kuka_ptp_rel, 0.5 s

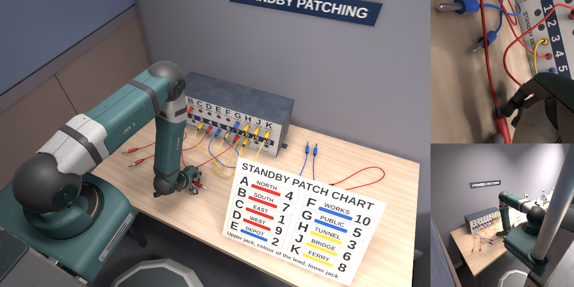R joints 10 81 120 -67 -38, 443 -78 -1, 17 -40 -90, 95 32 3, 16, tips 17 25 107, 17 68 108, 6 44 74. Torso joints 792. Base. Camera -69 -433 963, 58 30 -76, 42 -91 -5

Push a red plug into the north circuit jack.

PTP_REL {A1 -0.04, A2 0.20, A3 -0.13, A4 -0.05, A5 0.03}
GRIP(9.2)
SET_thumb({thumb_x 1.2, thumb_y 4.7, thumb_z -0.9})
SET_index({index_x 1.5, index_y -4.9, index_z -0.3})
